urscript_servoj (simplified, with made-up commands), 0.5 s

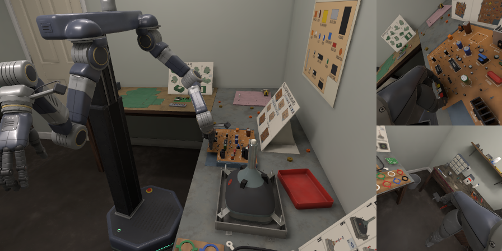R joints 96 37 -18 112 23 -109 -2, 201 -602 1117, 0 0 -100, 50 -86 0, 96, tips 15 -12 123, 21 106 124, 4 106 125, -13 107 122, -28 104 102. L joints 5 45 -87 52 35 -100 156, 436 124 789, 0 0 -100, 17 -98 0, 23, tips 15 -21 124, 15 -73 125, 6 -44 63, -10 -43 56, -22 -41 51. Torso joints 696. Base. Camera 741 -860 1443, -36 81 -46, 92 38 -6
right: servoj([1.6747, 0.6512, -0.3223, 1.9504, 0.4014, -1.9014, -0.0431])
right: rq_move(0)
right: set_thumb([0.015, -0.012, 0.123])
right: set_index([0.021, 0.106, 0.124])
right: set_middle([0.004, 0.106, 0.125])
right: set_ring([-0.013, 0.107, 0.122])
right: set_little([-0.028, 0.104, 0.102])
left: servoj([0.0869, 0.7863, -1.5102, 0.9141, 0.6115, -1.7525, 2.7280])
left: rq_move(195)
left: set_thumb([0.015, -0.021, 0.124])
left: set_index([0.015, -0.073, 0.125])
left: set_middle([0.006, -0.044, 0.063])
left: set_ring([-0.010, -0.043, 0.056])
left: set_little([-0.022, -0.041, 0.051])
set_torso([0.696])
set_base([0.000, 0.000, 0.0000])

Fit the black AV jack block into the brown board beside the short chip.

right: servoj([1.6771, 0.6511, -0.3202, 1.9509, 0.4039, -1.9024, -0.0454])
left: servoj([0.0940, 0.7855, -1.5116, 0.9233, 0.6078, -1.7627, 2.7294])
left: rq_move(235)
left: set_thumb([0.020, -0.065, 0.105])
left: set_index([0.022, -0.030, 0.106])
left: set_ring([-0.010, -0.043, 0.057])
left: set_little([-0.021, -0.042, 0.052])
set_base([0.000, 0.000, 0.0001])
